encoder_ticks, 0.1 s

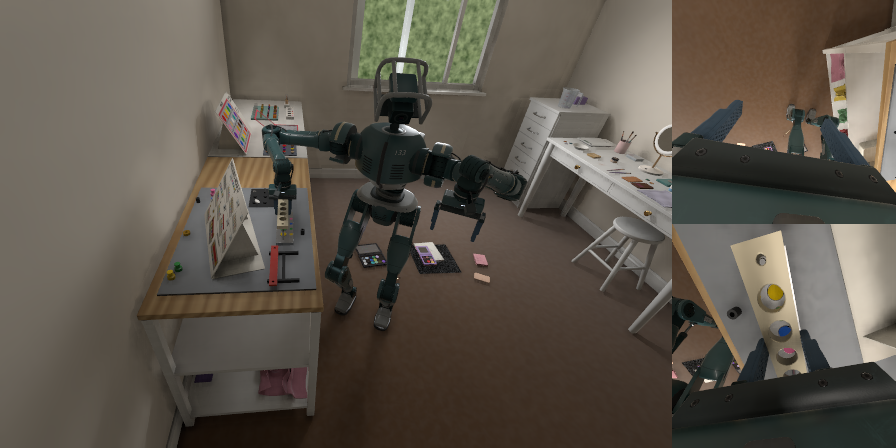R joints 80 79 -83 123 -93 89 14, 360 -339 101, 1 -1 -100, 50 -87 1, 43. L joints 109 52 -81 83 100 -115 34, 478 327 318, 0 0 -100, 0 -100 0, 110. Torso joints 331. Base. Camera 1379 286 906, -76 -28 -59, -40 92 7
2960,2948,1106,3445,984,3060,2202,43,3290,2642,1126,2993,3181,738,2434,110,331,0,0,2048

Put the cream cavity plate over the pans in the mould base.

2954,2944,1101,3441,978,3055,2204,35,3289,2641,1126,2991,3181,738,2433,110,330,0,0,2048
